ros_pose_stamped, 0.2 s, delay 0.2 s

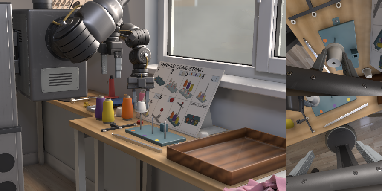R 313 46 270, 0 0 -100, 0 -100 0, 110. L 474 99 114, -7 -19 -98, 92 -38 1, 38. Base. Camera -324 -1345 482, 48 86 -19, 87 -49 1
right_pose: {position: {x: 0.3130, y: 0.0460, z: 0.2702}, orientation: {x: -1.000, y: -0.001, z: 0.000, w: 0.000}}
right_gripper: {position: 0.1100}
left_pose: {position: {x: 0.4745, y: 0.0990, z: 0.1137}, orientation: {x: 0.827, y: 0.552, z: -0.086, w: 0.060}}
left_gripper: {position: 0.0379}
base: {forward: 0.0000, left: 0.0000, turn_left: 0.000}

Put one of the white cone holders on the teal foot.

right_pose: {position: {x: 0.3130, y: 0.0461, z: 0.2702}, orientation: {x: -1.000, y: -0.001, z: 0.000, w: 0.000}}
left_pose: {position: {x: 0.4732, y: 0.0989, z: 0.0949}, orientation: {x: 0.827, y: 0.553, z: -0.085, w: 0.061}}
left_gripper: {position: 0.0000}
base: {forward: 0.0001, left: 0.0000, turn_left: 0.000}
